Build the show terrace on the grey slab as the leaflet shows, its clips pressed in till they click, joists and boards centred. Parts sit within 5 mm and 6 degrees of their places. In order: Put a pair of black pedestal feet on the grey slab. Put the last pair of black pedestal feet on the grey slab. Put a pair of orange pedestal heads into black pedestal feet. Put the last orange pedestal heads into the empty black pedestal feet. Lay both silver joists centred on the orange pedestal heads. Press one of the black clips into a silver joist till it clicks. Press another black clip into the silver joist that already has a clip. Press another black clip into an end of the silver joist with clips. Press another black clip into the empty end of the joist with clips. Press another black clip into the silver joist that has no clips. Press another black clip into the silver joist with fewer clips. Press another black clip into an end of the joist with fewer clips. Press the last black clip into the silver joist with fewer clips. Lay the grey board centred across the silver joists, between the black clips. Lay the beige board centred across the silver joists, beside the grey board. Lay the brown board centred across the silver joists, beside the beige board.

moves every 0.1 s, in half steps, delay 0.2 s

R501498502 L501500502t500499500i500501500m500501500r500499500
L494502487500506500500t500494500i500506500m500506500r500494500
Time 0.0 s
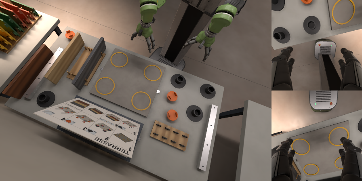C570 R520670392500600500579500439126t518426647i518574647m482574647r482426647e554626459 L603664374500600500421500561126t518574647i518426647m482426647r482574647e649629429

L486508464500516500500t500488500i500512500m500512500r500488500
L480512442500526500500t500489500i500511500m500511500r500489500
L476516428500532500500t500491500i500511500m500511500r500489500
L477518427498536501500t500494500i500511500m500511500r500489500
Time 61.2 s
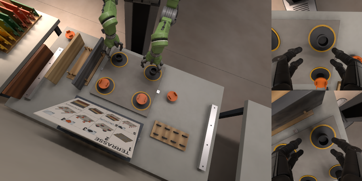C570 R471688386500600500573500568082t519451647i518549647m482548647r482452647e467645460 L535688358500600500592500460080t519549647i518452647m482452647r482548647e559649427

R472450491500504500500e500488492 L544508460500486500500e505494474
R445446478500506500500 L560512441500482500500
R422456465500510500500 L569516429498480500500
R408468460500512500500 L575518423498478500500
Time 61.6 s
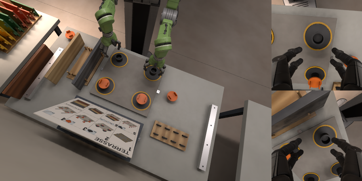C570 R467681384500600499574500567082t519451647i518549647m482548647r482452647e467643459 L541689352500600500594500466080t519549647i518452647m482452647r482548647e559649424

R402478458500512502500 L577516423500476500500
R398486462500512502500e478464449 L577514425498476498500e510494464
R396490466500512502500 L575514425498476498500e523486435
R397492470498514502500 L573514427500478500500
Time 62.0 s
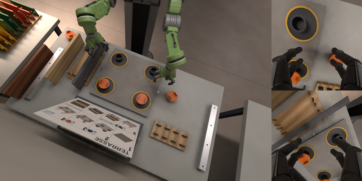C570 R446675375501600500580499560082t519451647i518549647m482548647r482452647e465638448 L557693335500600501599501483081t519549647i518452647m482452647r482548647e562647411

R395496475498514502500 L569514431498480500500
R393498481500516502500 L556510446496484498500
R393500491500518502500 L538506464498488498500
R392500507498518502500 L519502483
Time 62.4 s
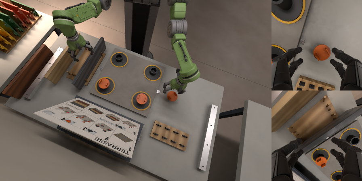C570 R421674368501600501587499550082t519451647i518549647m482548647r482452647e454632434 L574697318500600501600500500081t519549647i518452647m482452647r482548647e568641394

R395498525498518502500 L506500496498496500500
R404498548498520502500
R415500566500520504500
R431500581500520502500 L502498502
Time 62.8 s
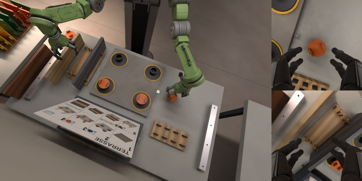C570 R398674373501600500593499537082t519451647i518549647m482548647r482452647e445631431 L576698315500600500600500503081t519549647i518452647m482452647r482548647e570640392

R448500592500518502500
R460502600500516502500
R470504603502516502500
R477508607502516500500 L500498502
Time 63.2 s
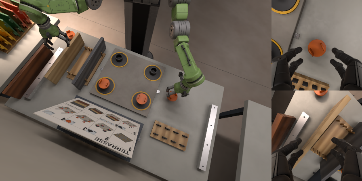C570 R385675392500600499597500524082t519451647i518549647m482548647r482452647e443632439 L576698315500600500600500503081t519549647i518452647m482452647r482548647e570640392

R483512609502514500500
R487516607502512500500e524506539
R491524607502512500500e526508535
R493532604500512500500e525512531
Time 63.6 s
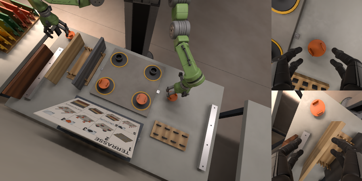C570 R381677413500600500599500514082t519451647i518549647m482548647r482452647e446633447 L576698315500600500600500503081t519549647i518452647m482452647r482548647e570640392

R494542598502510500500
R496556586502510500500
R497566570502508502500
R498562544
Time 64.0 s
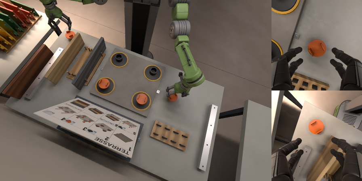C570 R379685434501600500600500506082t519451647i518549647m482548647r482452647e451636454 L576698315500600500600500503081t519549647i518452647m482452647r482548647e570640392

R499548520500502500500
R500526508
R502508502
hold
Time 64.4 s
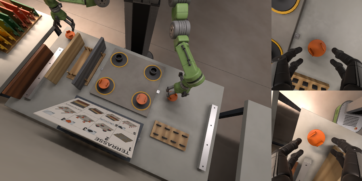C570 R379697442501600500600499503082t519451647i518549647m482548647r482452647e454642456 L576698315500600500600500503081t519549647i518452647m482452647r482548647e570639392

R502500502
R500500502
hold
hold
hold
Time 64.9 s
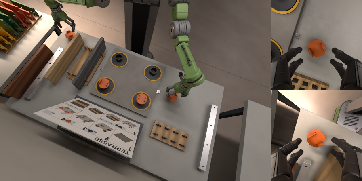C570 R379697442500600500600500503082t519451647i518549647m482548647r482452647e454642456 L576698315500600500600500503081t519549647i518452647m482452647r482548647e570639392

R498518502502500502500 L502518502
R496538504 L502538502500502498500
R498552502 L500552502
R500556502 L500556502
R502550502 L500548502
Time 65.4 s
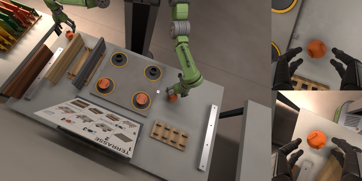C570 R378703443500600501600500503082t519451647i518549647m482548647r482452647e454645456 L576703315500600500600500502081t519549647i518452647m482452647r482548647e569641392

R500534502 L500532502
R500516502 L500516502
L502504502
R502500502
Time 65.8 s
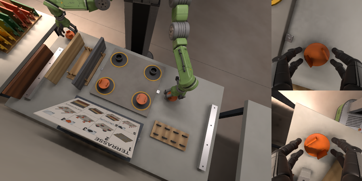C570 R378712443500600501600500503082t519451647i518549647m482548647r482452647e454647456 L576712315501600501600499502081t519549647i518452647m482452647r482548647e569641391

R502500502
hold
hold
Rt500506500i500495500m500495500r500505500 Lt500494500i500505500m500504500r500495500
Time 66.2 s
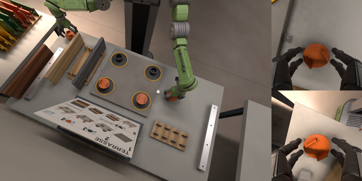C570 R378713443500600501600500503082t519451647i518549647m482548647r482452647e454647456 L577713315501600500600499502081t519549647i518452647m482452647r482548647e569642392

L500498502
Ri500495500m500495500r500505500 Li500505500m500504500r500495500
Rt500504500i500495500m500495500r500505500 Lt500496500i500505500m500505500r500495500
Rt500504500i500495500m500495500r500505500 Lt500496500i500505500m500505500r500495500
Rt500504500i500495500m500495500r500505500 Lt500496500i500505500m500505500r500495500
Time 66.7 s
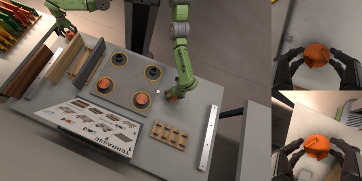C570 R378713443500600501600500503071t519457647i518544647m482543647r482457647e454647456 L576713315501600500600499502070t519543647i518457647m482456647r482543647e569642392

Rt500505500i500495500m500499500r500505500 Lt500495500i500501500m500505500r500495500
Rt499500500i500499500r500501500 Lt500498500i500503500m500503500r500497500
Rt500504499i500493499m500492499r500507499 Lt500494499i500510499m500509499r500491499
Rt500509499i500486498m500484498r500514498 Lt500490498i500517497m500516497r500484497
Rt500513498i500481497m500480497r500518497 Lt500488498i500519497m500519497r500482497
Ri500483497m500482497r500518497 Lm500518497
R500482502 L500482502
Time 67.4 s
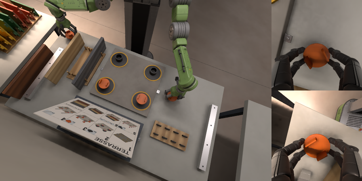C570 R378713443500600501600500503062t519461646i518539646m482540646r482461646e454647456 L576713315501600500600499502062t519538647i518461647m482460647r482539647e569642392

R500454502 L500454502
R502428496 L496428508498502500500
R505410484500498500500 L489410521500510500500
R506404464500496500500 L478412537500520500500
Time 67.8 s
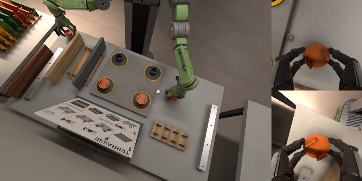C570 R378708442499600501600501503061t519462646i518538646m482539646r482461646e454646456 L576708315501600500600499502061t519538646i518461646m482461646r482539647e569641392

R510414444500494498500 L466428552502530500500
R511428427500494498500 L459452564502534502500
R512438413498492498500 L455472566502536502500
R516450407498492498500 L455486566502538500500
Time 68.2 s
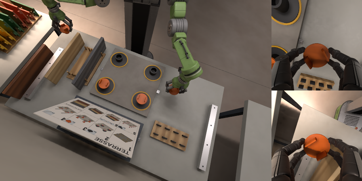C570 R379689435499600501600501506061t519462646i518538646m482539646r482461646e453640455 L572691322501600499599499489061t519538646i518461646m482461646r482539647e567642399

R520460405500492500500 L455494566502538500500
R522466403500490500500 L455500568502538502500
R526470401498490500500 L457504568502538502500
R532476401498490500500 L457506566502538500500
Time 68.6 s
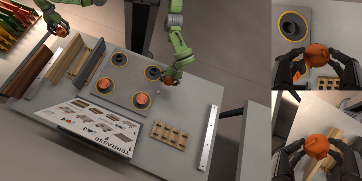C570 R383678415499600501599501511061t519462646i518538646m482539646r482461646e449635449 L562687336501600499593499462061t519538646i518461646m482461646r482539647e564645411

R536480404498490498500 L455506566502538500500
R544484406498488498500 L455506566502538502500
R552488410498486500500 L457504564502536502500
R564492417498486500500 L466508554502528500500e502500540
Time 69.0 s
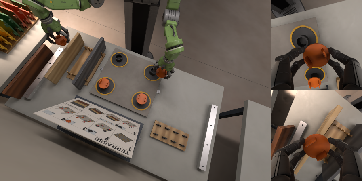C570 R389673393500600501598500519061t519462646i518538646m482539646r482461646e446632440 L552688350501600499578499438061t519538646i518461646m482461646r482539647e562648424

R577494429498486500500 L481516533502518500500e501502526
R588496444498486500500 L491516518500510502500e503506512
R599500464498484500500e536504502 L498510508500504502500e500506506
R605498481498484498500 L500502504e500498500
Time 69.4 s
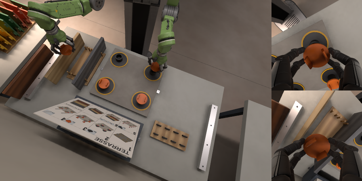C570 R405672373499600501595500530061t519462646i518538646m482539646r482461646e449631432 L544690361501600499563499422061t519538646i518461646m482461646r482539647e562650434

R606496499498486498500
R605498513498488498500
R605500523500488498500
R603502532500488498500
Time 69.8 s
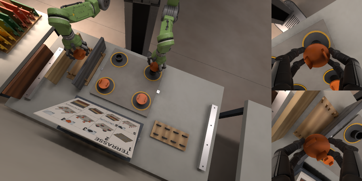C570 R424671369499600500592501540061t519462646i518538646m482539646r482461646e456632436 L544691362500600499562500422061t519538646i518461646m482461646r482539647e562650434

R602504536500490498500e530502553 Le500502498
R600508540500490498500
R598512544500490498500
R596518546502492498500
